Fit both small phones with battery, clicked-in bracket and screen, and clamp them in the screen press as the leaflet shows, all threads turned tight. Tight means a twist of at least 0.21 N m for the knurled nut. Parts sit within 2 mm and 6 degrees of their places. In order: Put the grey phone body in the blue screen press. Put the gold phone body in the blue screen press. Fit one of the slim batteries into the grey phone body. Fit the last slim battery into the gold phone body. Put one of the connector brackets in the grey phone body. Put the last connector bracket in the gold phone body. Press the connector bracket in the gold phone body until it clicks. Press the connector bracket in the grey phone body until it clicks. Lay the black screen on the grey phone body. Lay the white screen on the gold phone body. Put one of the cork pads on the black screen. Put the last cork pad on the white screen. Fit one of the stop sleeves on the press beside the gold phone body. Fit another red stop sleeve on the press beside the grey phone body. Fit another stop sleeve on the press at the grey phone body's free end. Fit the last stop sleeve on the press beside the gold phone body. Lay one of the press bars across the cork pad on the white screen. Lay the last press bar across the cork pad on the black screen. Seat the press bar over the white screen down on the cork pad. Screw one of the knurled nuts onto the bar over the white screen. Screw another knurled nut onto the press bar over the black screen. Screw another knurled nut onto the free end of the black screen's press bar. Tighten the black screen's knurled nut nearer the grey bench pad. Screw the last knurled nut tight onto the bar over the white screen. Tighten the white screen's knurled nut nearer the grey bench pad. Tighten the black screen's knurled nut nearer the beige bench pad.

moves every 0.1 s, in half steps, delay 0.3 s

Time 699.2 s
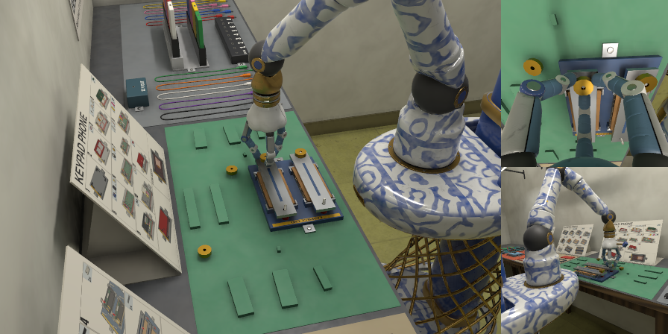C538 R506676489500600500596500471026t500479647i517510647m482510647e559558463

R498500501497394499500t500497500i504502500
R500500500498392501500
R500498500500392500500t500501500
R500498500499392498500
R497500499497390499500
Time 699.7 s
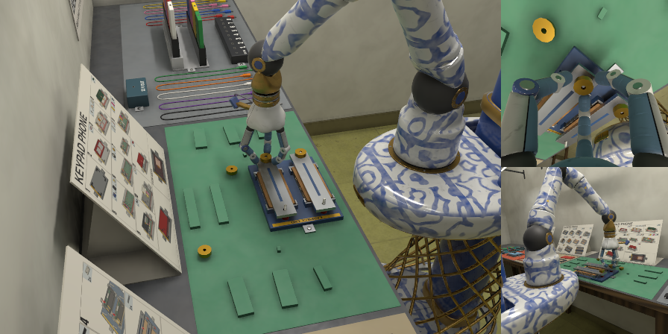C538 R506676489500600500581500558036t500473646i522512646m478512646e559556469

R498500501497392499500
R500498500499392498500
R499498498500392500500
R500500500497392499500
R500500500497392499500
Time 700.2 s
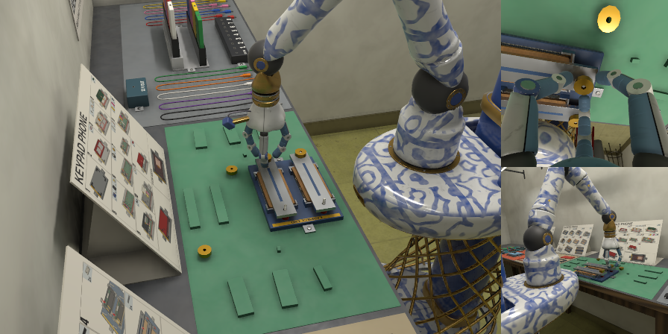C538 R506676489501600500490500599035t500474646i522512646m478512647e560554476

R500500500497392499500
R500500500499392498500
R500500500500392500500
R499500498498392501500
R502500499497392499500
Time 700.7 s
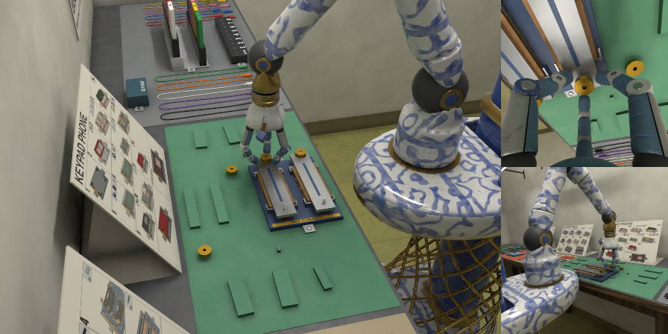C538 R505676489501600500409500541035t500474646i522512646m478512647e560554482

R502500499499392498500
R500500500499392498500
R500500500499392498500
R500500500498392501500
R502500499498392501500
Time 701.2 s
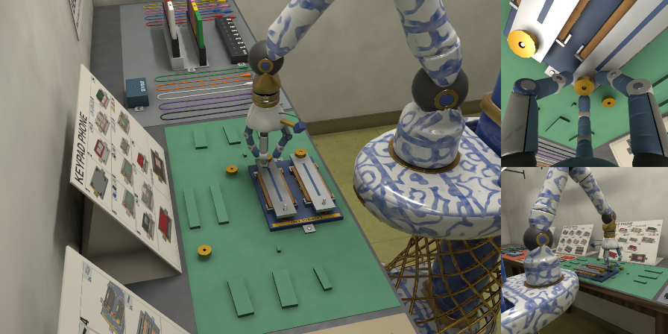C538 R506676489501600500419500442035t500474646i522512646m478512647e560554488

R502500499500400500500
R500502500500438500500
R500500500
hold
R500500500500500500500
